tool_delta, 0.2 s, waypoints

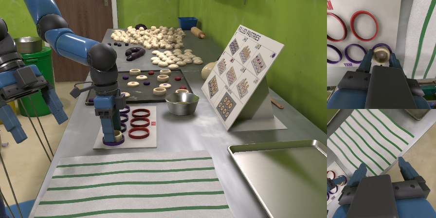R -253 285 635, 48 82 -30, -53 0 -85, 94. L -152 427 892, 7 100 -1, -18 0 -98, 50. Base. Camera 456, -1 37 93, 100 1 0

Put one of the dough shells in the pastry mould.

R500500500 L500500501500500500513 B500500500
